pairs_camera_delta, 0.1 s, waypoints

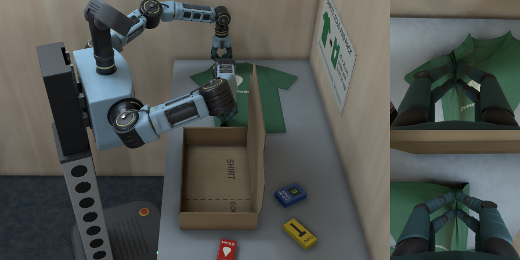R 115 -55 1831, 3 75 66, -100 1 2, 0, tips 19 -9 129, 19 7 128, -19 9 129, -19 -8 129. L 120 -311 2126, 3 75 66, 100 -2 -3, 1, tips 19 9 129, 19 -8 129, -19 -8 129, -19 9 129. Base. Camera 1222, -1 -75 -66

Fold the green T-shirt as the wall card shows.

R: position x=-6 y=-20 z=-20 rotation rx=-0.1 ry=-0.6 rz=+0.7 grip=-1 thumb thumb_x=+0 thumb_y=+20 thumb_z=-11 index index_x=+0 index_y=-27 index_z=-18 middle middle_x=+0 middle_y=-29 middle_z=-19 ring ring_x=+0 ring_y=+29 ring_z=-19 | L: position x=-7 y=-21 z=-20 rotation rx=-0.1 ry=-0.8 rz=+0.8 grip=-1 thumb thumb_x=+0 thumb_y=-20 thumb_z=-11 index index_x=+0 index_y=+29 index_z=-20 middle middle_x=+0 middle_y=+30 middle_z=-20 ring ring_x=+0 ring_y=-31 ring_z=-20 | base forward=+0 left=+0 turn_left=+0.0
